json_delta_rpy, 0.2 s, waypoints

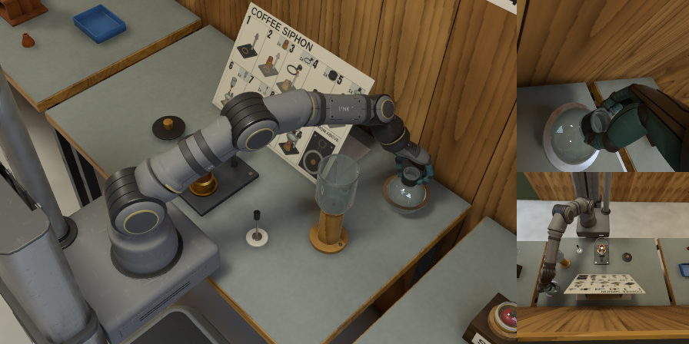R 625 -245 108, 0 0 -100, 48 -88 0, 31, tips 13 17 104, 18 61 105, 3 61 105. Base. Camera -246 -675 1178, 44 48 -76, 74 -68 0

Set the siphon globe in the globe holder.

{"arm": {"position": {"x": -1.4, "y": 1.4, "z": 21.9}, "rotation": {"roll": 0.0, "pitch": 0.1, "yaw": -0.2}, "grip": 0.21, "thumb": {"thumb_x": 0.0, "thumb_y": 8.5, "thumb_z": -1.5}, "index": {"index_x": -1.0, "index_y": -8.0, "index_z": -1.0}, "middle": {"middle_x": 0.0, "middle_y": -2.5, "middle_z": 0.0}}, "base": {"forward": 0.0, "left": -0.5, "turn_left": 0.0}}
